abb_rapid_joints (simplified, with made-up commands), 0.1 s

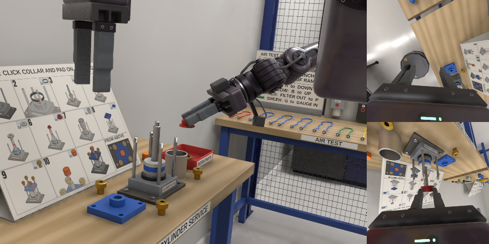R joints 33 80 -74 136 0 -20 -119, 423 -109 174, 64 58 -50, -68 74 0, 24. L joints 147 61 -132 127 -83 25 29, 378 275 292, 0 0 -100, 88 -48 0, 62. Torso joints 787. Base. Camera 27 678 358, 45 -87 -21, -88 -48 8
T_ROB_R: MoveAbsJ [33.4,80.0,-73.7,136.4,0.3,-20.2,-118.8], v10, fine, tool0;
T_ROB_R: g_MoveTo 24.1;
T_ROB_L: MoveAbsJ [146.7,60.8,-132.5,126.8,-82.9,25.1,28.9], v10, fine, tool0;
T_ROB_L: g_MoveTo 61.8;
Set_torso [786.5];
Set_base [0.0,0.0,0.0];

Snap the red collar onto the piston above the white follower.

T_ROB_R: MoveAbsJ [39.2,73.6,-69.5,133.1,-10.6,-21.2,-112.3], v300, fine, tool0;
T_ROB_R: g_MoveTo 1.3;
T_ROB_L: MoveAbsJ [146.6,60.8,-132.5,126.7,-82.9,25.1,28.9], v10, fine, tool0;
